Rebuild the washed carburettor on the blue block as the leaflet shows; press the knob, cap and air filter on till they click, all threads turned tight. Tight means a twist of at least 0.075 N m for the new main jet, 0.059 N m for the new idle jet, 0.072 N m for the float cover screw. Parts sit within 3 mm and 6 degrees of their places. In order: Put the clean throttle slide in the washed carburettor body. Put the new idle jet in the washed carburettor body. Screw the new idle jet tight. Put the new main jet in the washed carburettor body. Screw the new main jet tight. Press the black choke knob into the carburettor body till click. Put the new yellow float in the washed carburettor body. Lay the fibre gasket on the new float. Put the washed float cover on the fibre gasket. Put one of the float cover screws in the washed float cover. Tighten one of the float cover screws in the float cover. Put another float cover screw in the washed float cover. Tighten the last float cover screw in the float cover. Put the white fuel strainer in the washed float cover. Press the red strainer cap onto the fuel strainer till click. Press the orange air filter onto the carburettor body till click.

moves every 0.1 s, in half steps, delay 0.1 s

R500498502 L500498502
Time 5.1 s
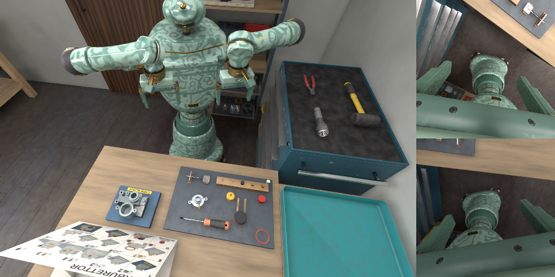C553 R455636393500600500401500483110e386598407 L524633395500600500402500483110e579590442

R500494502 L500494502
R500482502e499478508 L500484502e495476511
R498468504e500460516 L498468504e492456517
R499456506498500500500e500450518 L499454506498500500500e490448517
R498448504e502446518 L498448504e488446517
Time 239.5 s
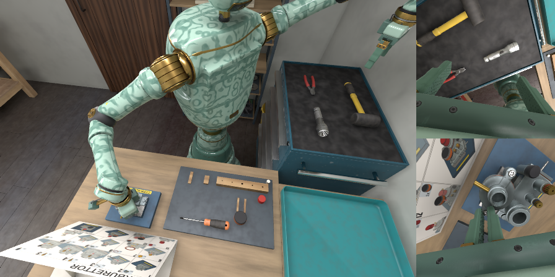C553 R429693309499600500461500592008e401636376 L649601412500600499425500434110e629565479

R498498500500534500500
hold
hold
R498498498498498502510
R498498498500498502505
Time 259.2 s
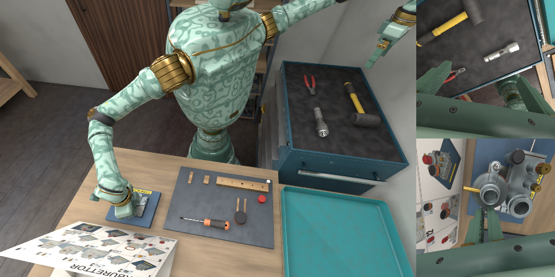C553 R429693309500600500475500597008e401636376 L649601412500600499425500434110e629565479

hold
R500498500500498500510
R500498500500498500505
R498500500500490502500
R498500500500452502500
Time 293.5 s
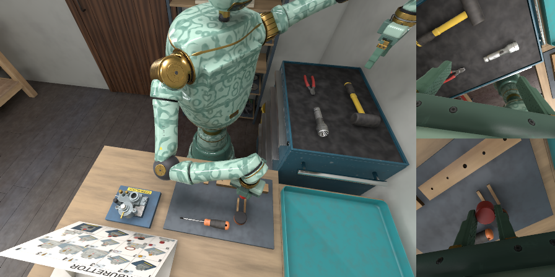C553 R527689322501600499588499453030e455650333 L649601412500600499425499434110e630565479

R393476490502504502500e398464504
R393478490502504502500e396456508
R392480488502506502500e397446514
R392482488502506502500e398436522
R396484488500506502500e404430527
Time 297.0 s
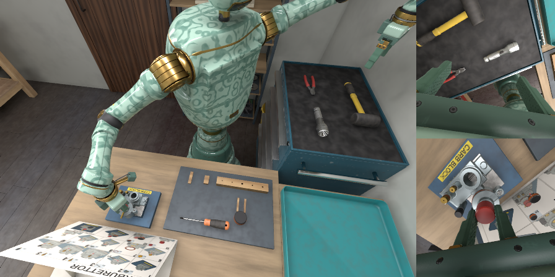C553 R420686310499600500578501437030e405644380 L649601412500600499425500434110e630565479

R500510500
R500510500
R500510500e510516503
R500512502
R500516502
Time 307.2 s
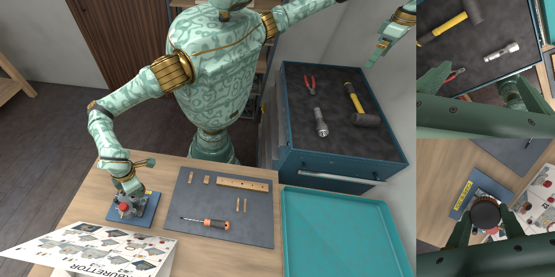C553 R430675322501600500559499419046e400638388 L649601412500600499425499434110e630565479

R480550504
R496534500
hold
R500500502498500502506
hold
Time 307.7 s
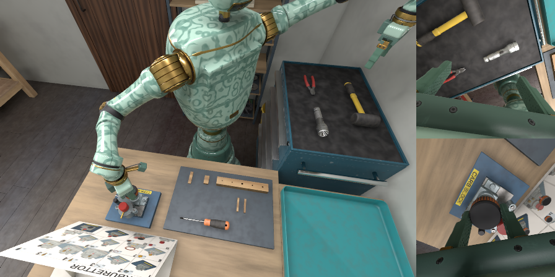C553 R426683323500600500559500419047e404643391 L649601412500600499425500434110e630565479

hold
hold
R498500500
R498504498500500502500
R500506498
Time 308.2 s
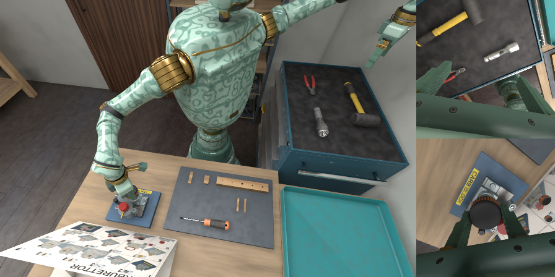C553 R425684323499600500559500419048e404644391 L649601412500600499425500434110e630565479

R500508498
R500510500
R500510502
R500510502
R500510500
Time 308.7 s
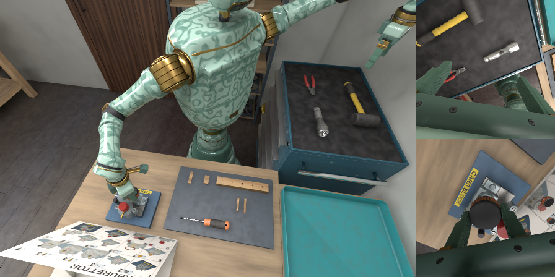C553 R426687323499600500559500419049e405646391 L649601412500600499425500434110e630565479

R500510500
R498510500
R498512500
R500512500
R500514500
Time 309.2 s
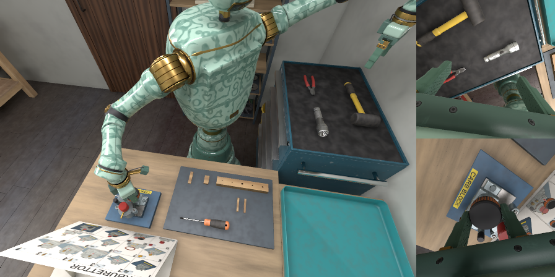C553 R426689323499600499559500419049e407647392 L649601412500600499425499434110e630565479

R500518500
R498500498
hold
hold
hold
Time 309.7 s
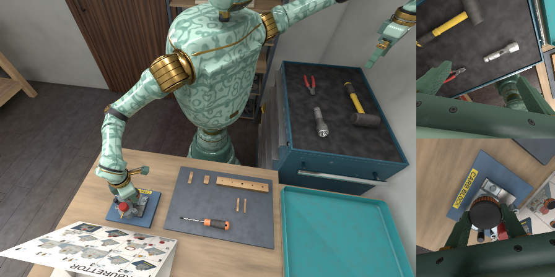C553 R426689323499600500559500419049e407647392 L649601412500600499425500434110e630565479

hold
hold
R498500500
R498498500
R498496500
hold
hold
R500498500
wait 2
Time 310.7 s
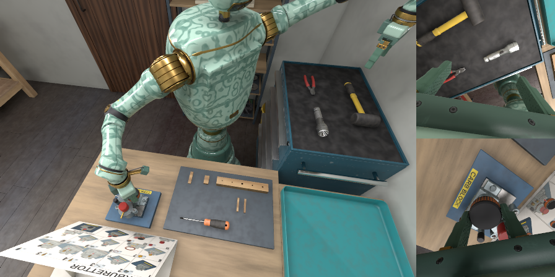C553 R426689323499600500559500419049e407647392 L649601412500600499425500434110e629565479

hold
hold
hold
hold
hold
R500500500500500500512
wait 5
R498474500
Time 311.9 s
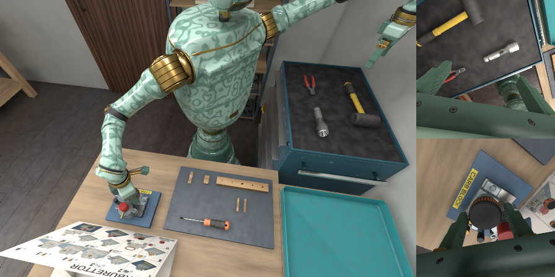C553 R426689323499600500559500419061e407647392 L649601412500600499425500434110e630565479

R498448500
R493430495
R487422489502500500540e463440475
R474422482502502500540
R465428475500502500540
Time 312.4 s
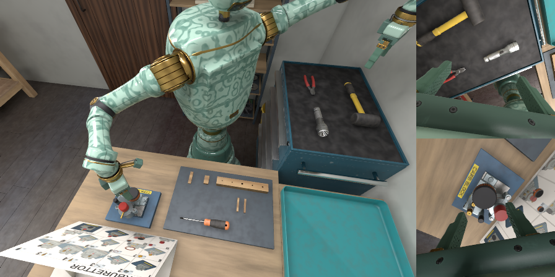C553 R422671320499600500559501419097e397632387 L649601412500600499425500434110e630565479

R465442475500500500513
R470458479
R483476488
hold
hold
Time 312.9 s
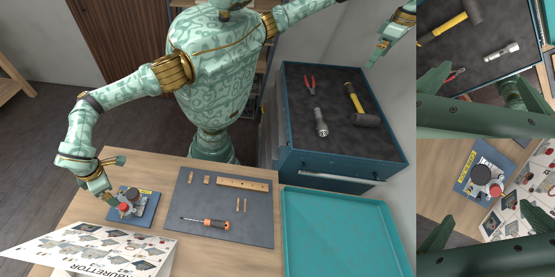C553 R417661316499600500559501419110e394624383 L649601412500600499425500434110e630565479

hold
hold
hold
hold
hold
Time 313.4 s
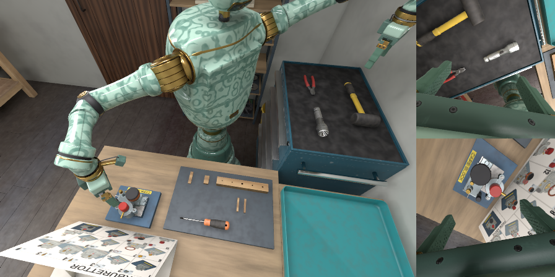C553 R417661316499600500559501419110e394624383 L649601412500600499425500434110e630565479

hold
hold
hold
hold
hold
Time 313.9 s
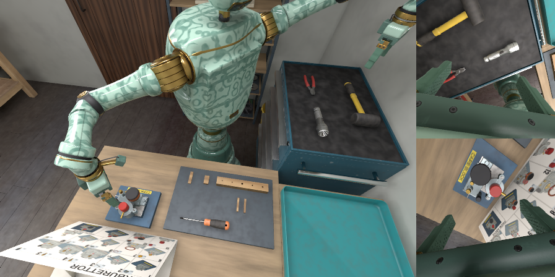C553 R417661316499600500559501419110e394624383 L649601412500600499425500434110e630565479

done
